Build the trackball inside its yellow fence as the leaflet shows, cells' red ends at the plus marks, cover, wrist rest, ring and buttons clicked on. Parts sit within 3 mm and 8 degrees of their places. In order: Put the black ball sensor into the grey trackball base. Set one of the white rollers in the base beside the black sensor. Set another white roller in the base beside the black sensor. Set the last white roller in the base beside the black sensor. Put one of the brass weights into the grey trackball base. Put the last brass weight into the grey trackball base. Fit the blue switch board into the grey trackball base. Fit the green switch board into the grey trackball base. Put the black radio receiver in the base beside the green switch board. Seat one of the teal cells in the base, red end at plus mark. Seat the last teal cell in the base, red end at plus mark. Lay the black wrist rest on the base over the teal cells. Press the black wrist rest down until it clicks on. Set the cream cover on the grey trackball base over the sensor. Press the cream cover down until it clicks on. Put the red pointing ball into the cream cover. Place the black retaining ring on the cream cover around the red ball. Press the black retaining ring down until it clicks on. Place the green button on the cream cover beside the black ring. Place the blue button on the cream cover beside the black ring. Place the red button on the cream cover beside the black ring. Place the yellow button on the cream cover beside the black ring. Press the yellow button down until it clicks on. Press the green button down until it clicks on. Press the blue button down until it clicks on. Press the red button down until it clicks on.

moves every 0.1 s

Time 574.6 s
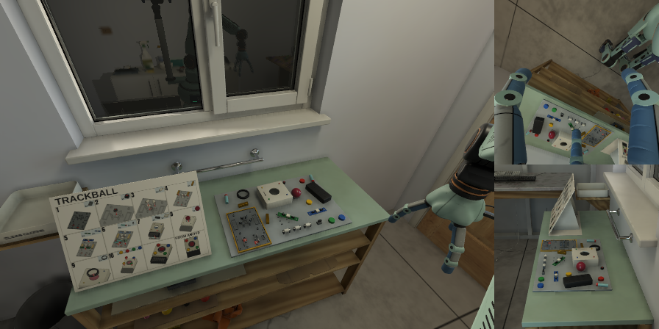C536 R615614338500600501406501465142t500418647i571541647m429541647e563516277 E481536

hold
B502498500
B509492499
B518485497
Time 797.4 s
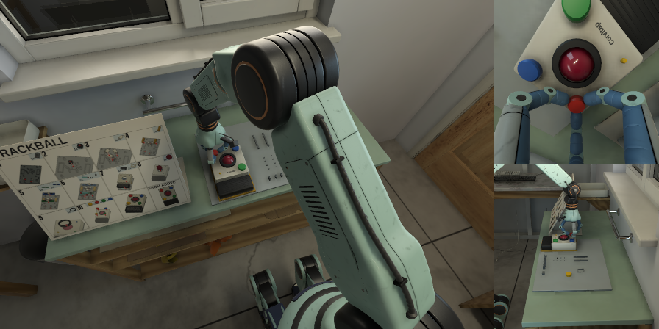C557 R474660367501600500414501450026t500479632i518510632m482510632e515544312 E483557

Rt500493500i506503500m494504500
Rm494504500
Rm494504500
Rm496503501
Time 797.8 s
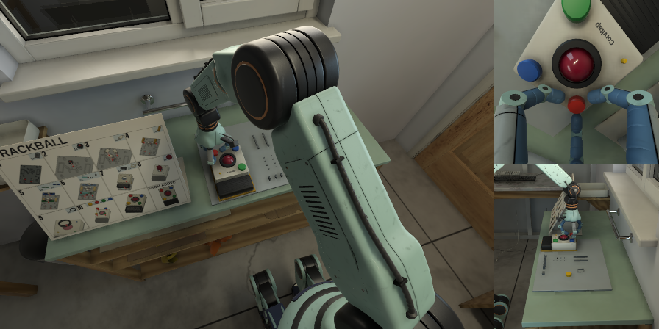C557 R474660367500600500414501450039t500473632i523513632m476514632e515544312 E483557

Rm498501501
R499499500
R499492500m500500501
R500486500m501500501
R501490500m502499500
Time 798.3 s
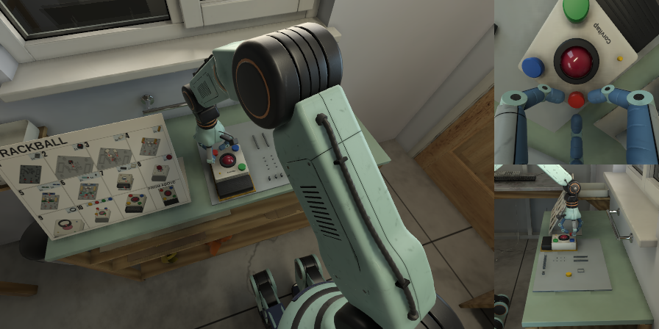C557 R474657367500600500414501450040t500472632i523513632m475515633e516542311 E483557

R500496500
hold
hold
R508495502500499500500
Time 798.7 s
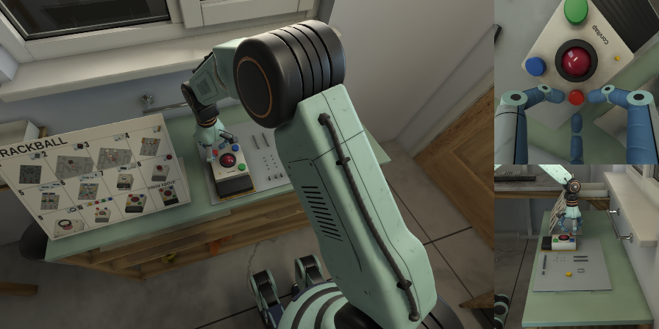C557 R474656367500600500414501450039t500472632i523513632m476514633e516542311 E483557

R518491505500498501500
R533492508500497501500
R545497511500495500500
R553501513500494500500
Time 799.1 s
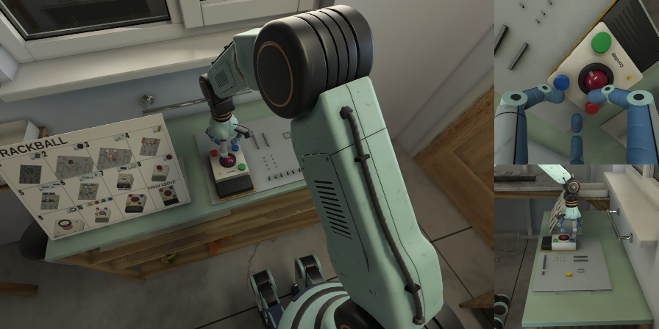C557 R487653370500600500416500445039t500472632i523513632m476514633e523538312 E483557

R557504514500494500500
R558507514499494499500
R557509514500494499500
R558510515500493500500
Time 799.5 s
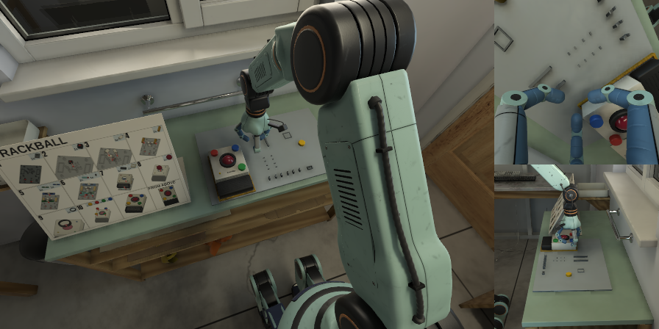C557 R512656377500600500422500438039t500472632i523513632m476514633e534537315 E483557

R558510514500493500500
R558510514500494499500
R556510514500494499500
R555511514500494500500
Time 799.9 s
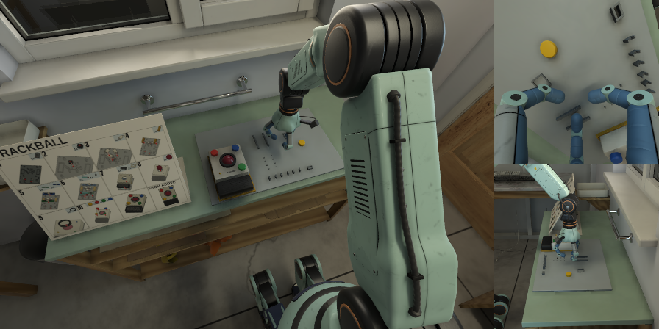C557 R537660384500600500428500430038t500472632i523513632m476514633e545540320 E483557

R550511513501495500500
R537512509501496499500
R523513505500497499500
R510510502
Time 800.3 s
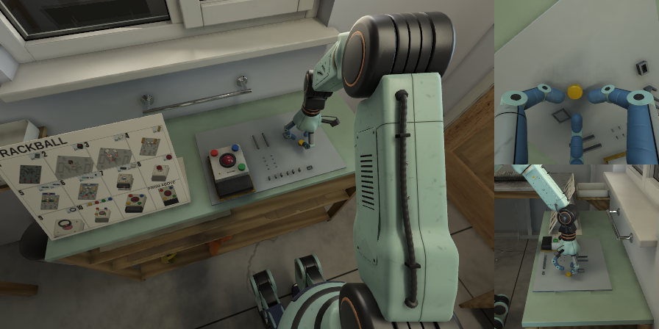C557 R554666388500600500433500426038t500472632i523513632m476514633e552545325 E483557

R503505501
R500502500
hold
hold
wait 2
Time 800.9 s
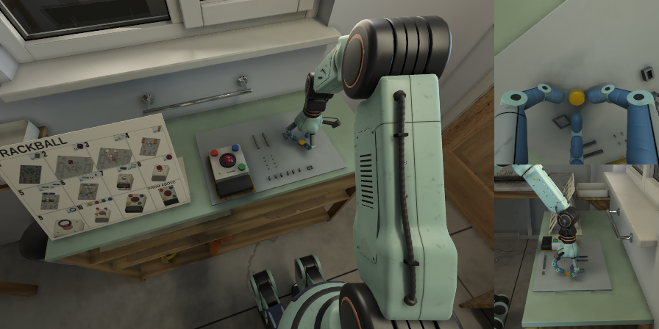C557 R555667389500600500433500426038t500472632i523513632m476514633e553546325 E483557

R499502500
R499504500
R500506500
R500508499
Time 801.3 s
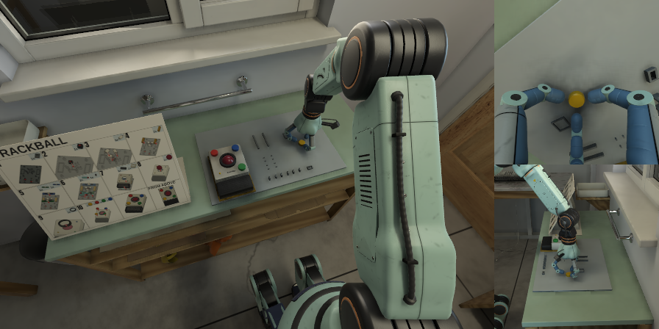C557 R555669388500600500433500426038t500472632i523513632m476514633e553546326 E483557

R500508500
R500505500
R500502500
hold
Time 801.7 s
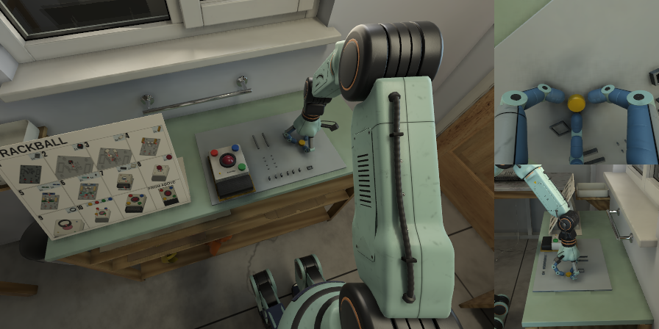C557 R555671388500600500433500426038t500472632i523513632m476514633e553548327 E483557

hold
hold
Rt500505501i496498501m504497500
hold
Rt500504500i496498500m504497500
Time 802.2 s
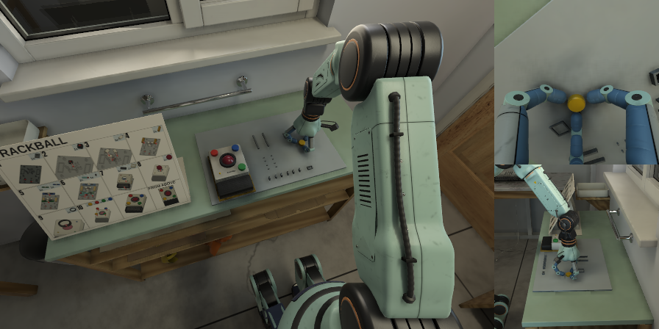C557 R555671388500600500433500426033t500476633i521512633m479512633e552548327 E483557

Rt500504500i495498500m505498500
Ri495497500m505498500
Rt500503500m505498500
Rt500503500i495497500m504497500
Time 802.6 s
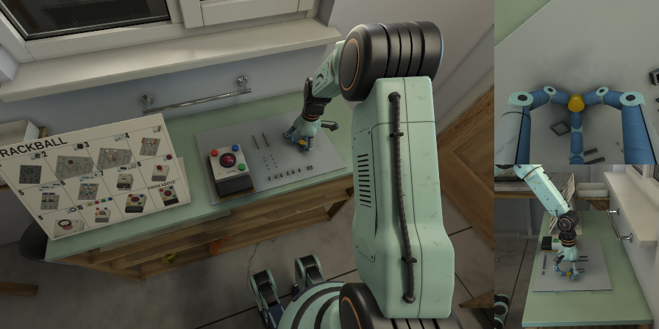C557 R555671388500600500433500426023t500479633i516509633m483510633e552548327 E483557

Rt500500499i498499499m501499499
R500501500t500502498i496498497m504498497
Ri495497496m505497496
Ri496498497
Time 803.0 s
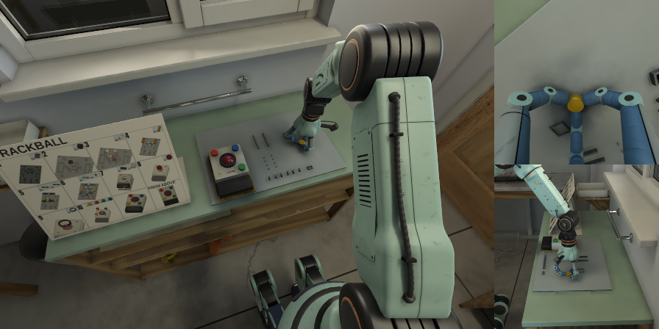C557 R555671388500600500433500426022t500480632i515509633m484509632e552548327 E483557

Rm504498498
hold
hold
R500494500
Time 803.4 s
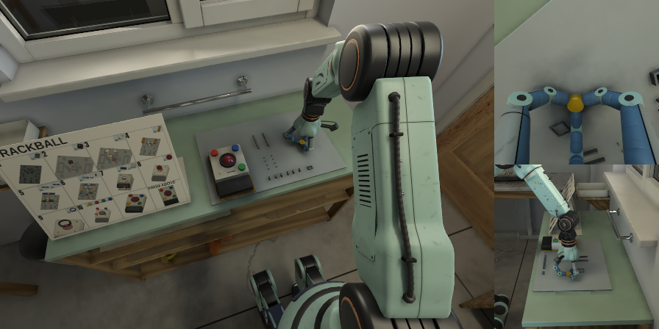C557 R555671388500600500433500426021t500480632i515509632m484509632e552548327 E483557

R499488499
R493485496500497500500
R484484492500493500500
R470485485500487500500
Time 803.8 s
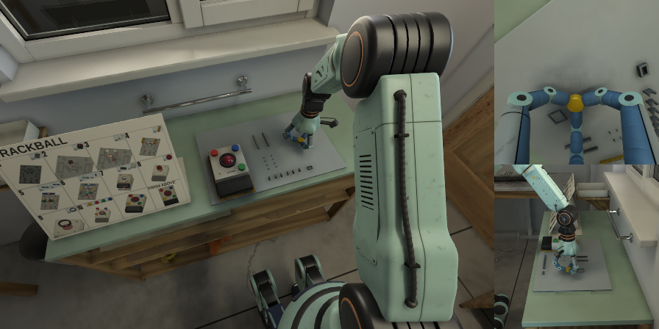C557 R551665386500600500437500423021t500480632i515509632m484509632e551543324 E483557

R458486478500481500500
R451488474500478500500
R448488472500477500500
R447488472499477501500
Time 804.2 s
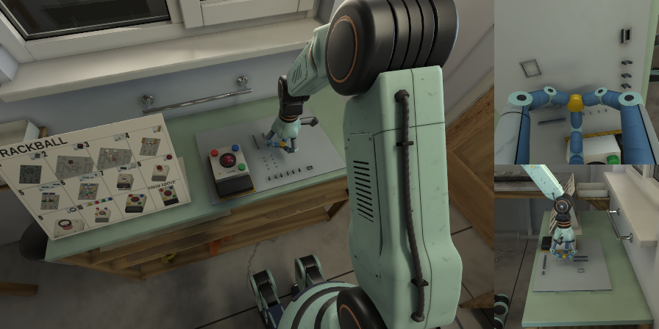C557 R534660377501600501460501408021t500480632i515509632m484509632e541535316 E483557

R446488471499477501500
R447489471499477500500
R447490472499477500500
R446492472500477501500
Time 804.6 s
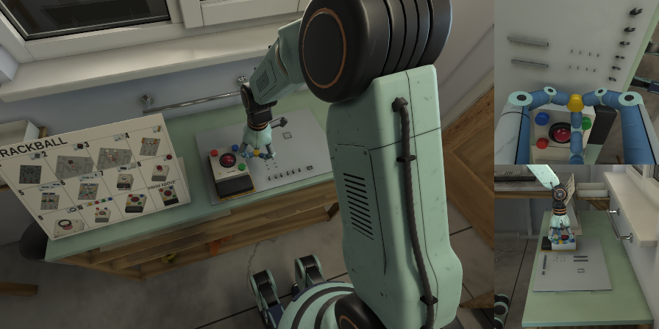C557 R507655362501600500499500400021t500480632i515509632m484509632e532530308 E483557

R448496472500477501500
R450498473499478501500
R454501476499480500500
R466506482499485500500
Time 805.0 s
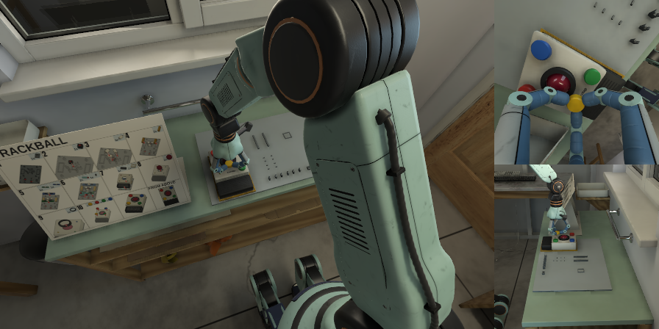C557 R486654350501600500532500405021t500480632i515509632m484509632e523529302 E483557

R479510488500491501500
R490509495500496501500
R497505499
R500502500
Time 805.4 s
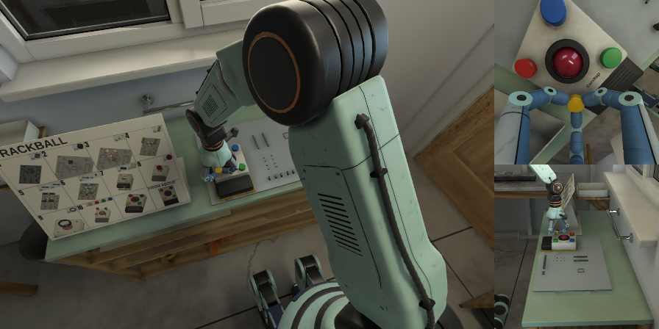C557 R480657347501600500540500408021t500480632i515509632m484509632e519531303 E483557

hold
hold
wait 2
R501501500
R501503500
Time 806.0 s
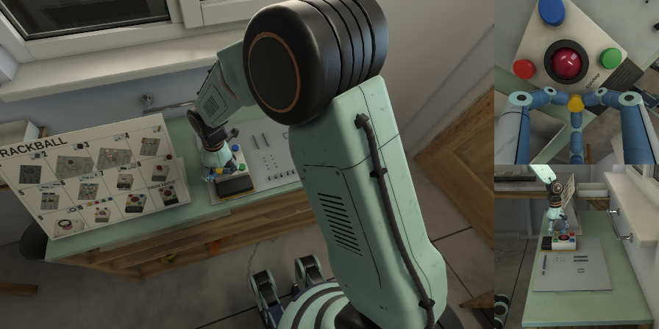C557 R480658347500600500540500408021t500480632i515509632m484509632e519531303 E483557

R501505500
R501505500i497497498
R500505500
R500505500
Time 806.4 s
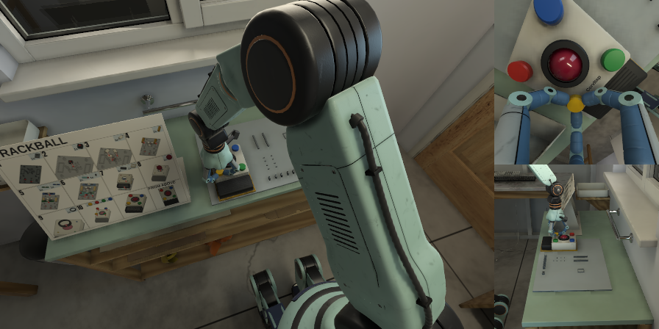C557 R480660347500600500540500408021t500480632i516508632m484509632e519532304 E483557

hold
hold
hold
Ri497499498m503498498
Rt500501500i499500500m501499500
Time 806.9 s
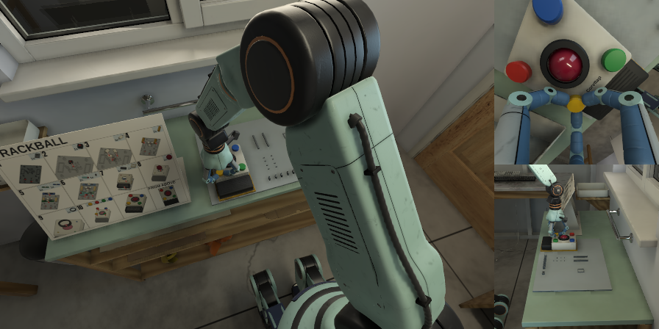C557 R480660347500600500540500408021t500480632i516508632m484509632e518533304 E483557

Rt500499500i501500500m499501500
Rt500496500i503501500m497502500
Rt500494500i505502500m496503500
Rt500493500i508505500m493504500
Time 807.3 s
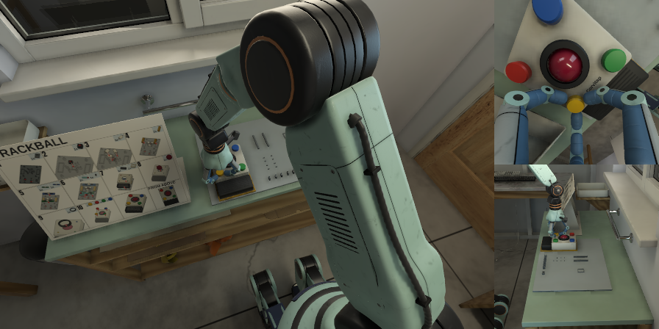C557 R481660347500600500540500408030t500475632i519510632m481511632e518533304 E483557

Rt500496500i506504500
Rt500499500i503503500m497502500
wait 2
R500499500
R500494500
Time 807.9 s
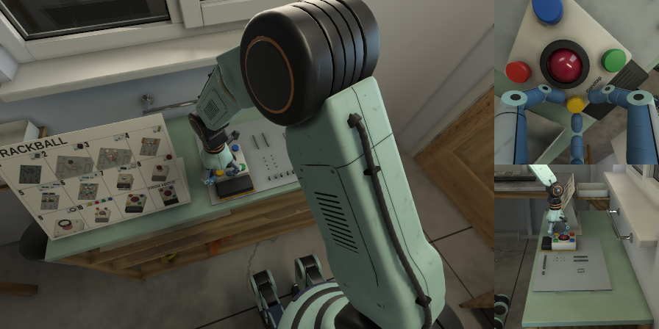C557 R481660347500600500540500408038t500473632i523513632m477514632e519533304 E483557

R500487500
R500482499
R500481499
R500487500
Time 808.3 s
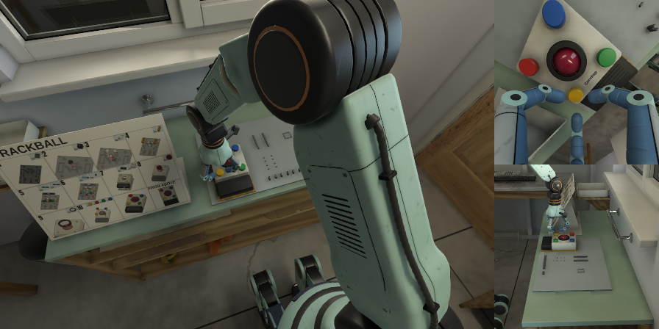C557 R481653346500600500540500408038t500473632i523513632m477514632e521529301 E483557

hold
hold
hold
Rt500515504i489494504m511493504
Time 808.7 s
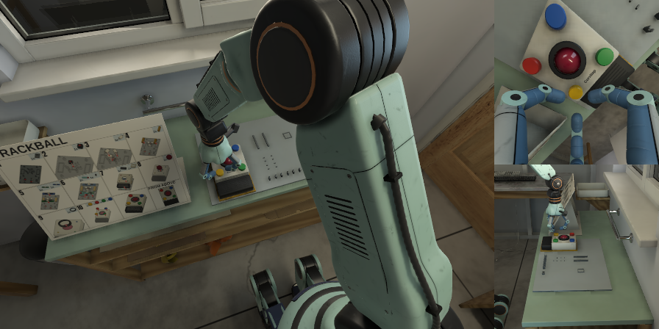C557 R481652346500600500540500408038t500473632i523513632m477514632e521528300 E483557

Rt500516508
Rt500518506i489494503m511493503
Rt500516501i488493502m512493502
Rt500511500i488493501m512493501
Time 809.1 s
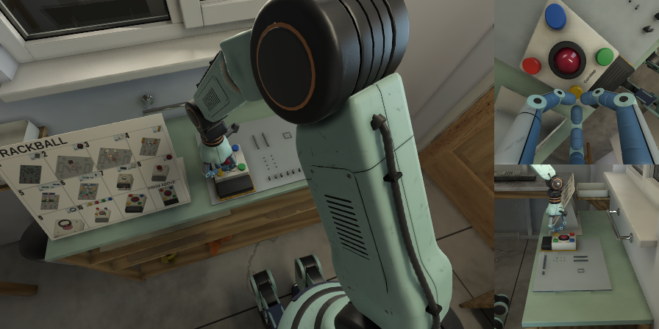C557 R481652346500600500540500408007t500493639i512507637m489506637e521528300 E483557

Rt500506501i488493501m512493501
Ri493496502m506496502
Rt500502501i497498504m503498504
Rt500502500i500500504m500500504
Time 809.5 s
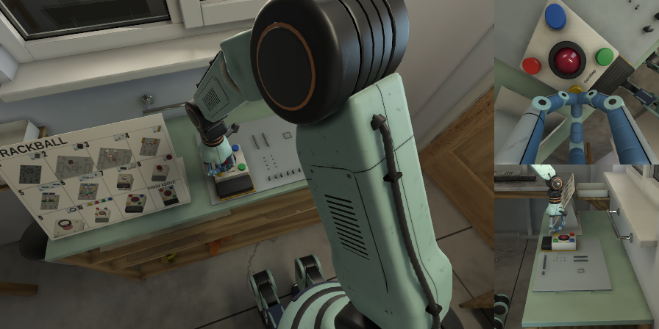C557 R481652346500600500540500408000t500494643i507504644m493504644e521528300 E483557

Rt500500502
Rt500498502i499500501
hold
Rt500499501
R499502501
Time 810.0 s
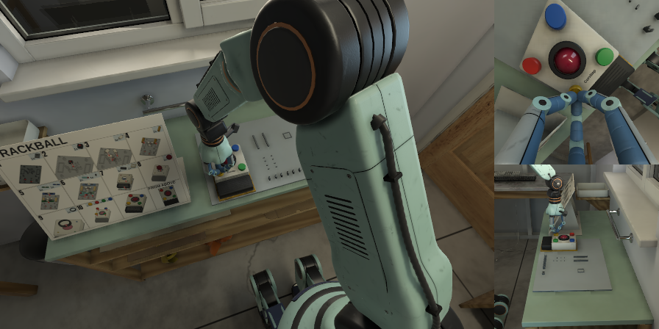C557 R481652346500600500540500408002t500492646i508505647m492505647e521528300 E483557

R499504501
R499505501
R500505501
R500507500
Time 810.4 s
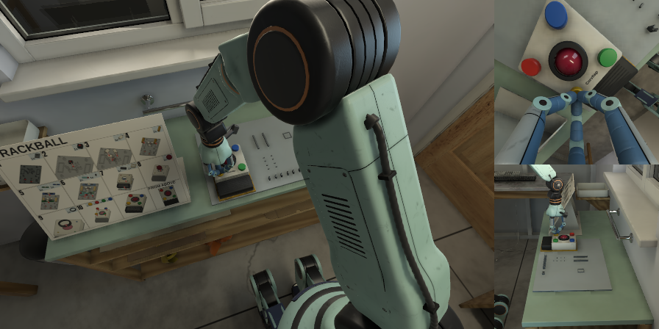C557 R480654347500600500540500408002t500492646i508505647m492505647e520530301 E483557

R500510500i499499500m502499500
R500514500i498498500
R500517500i498497500m503498500
R501517500t500500501i497496500m504497500
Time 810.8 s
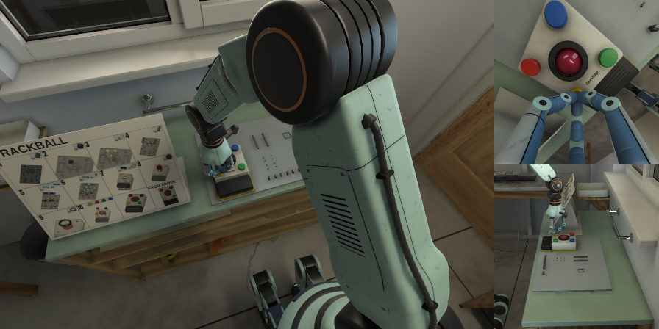C557 R480654348500600501540501408001t500492646i508505646m492505646e520530302 E483557

Ri497495500
Ri496495500m505497500
hold
R500516501
R500508501
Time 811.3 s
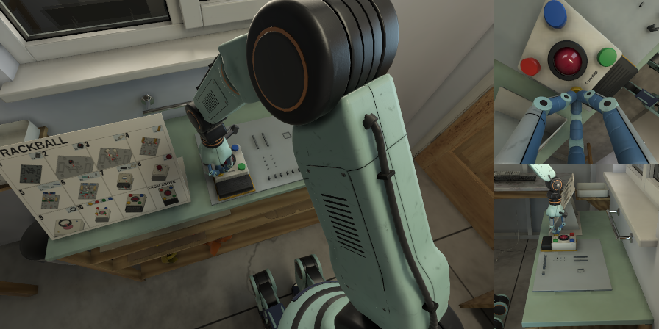C557 R480654347500600500540500408000t500491647i507503648m493503648e520530302 E483557

R501498501
R508495503500503500500t500501499i500501498m501502498
R517493505500507500500m500502498
R530495509500512500500
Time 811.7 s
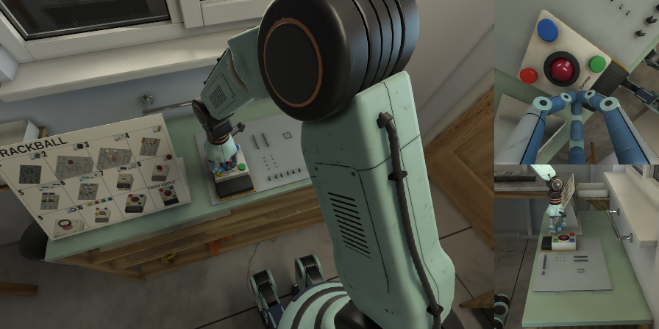C557 R486652349500600500533500406001t500492647i508504647m493504647e523528301 E483557

R539498512500516500500i499500500
R534502510500514500500m501499500
R523505506500509500500i499499500
R510506503500505499500
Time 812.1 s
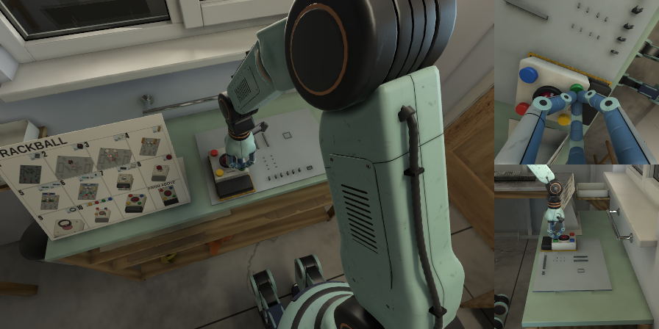C557 R498653352500600500515500401001t500492647i508504647m492504647e529526302 E483557

R503507501
R500508500501500500500
R500510500
R500514500
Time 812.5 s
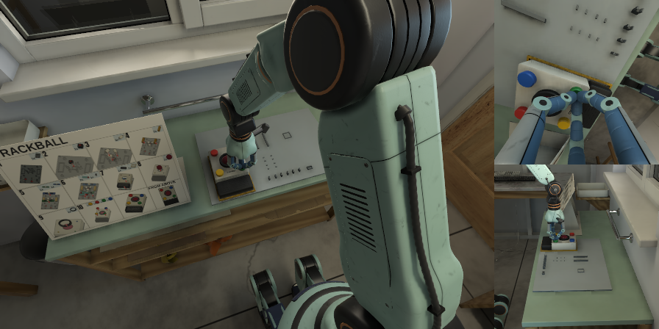C557 R498654353500600501515501401001t500492647i508504647m492505647e528527304 E483557

R500517500t500501500i498499500m502499500
R500517500i497498500m502498500
Ri497497500m503497500
Rt500500501i496496500m503496500
hold
R500515500
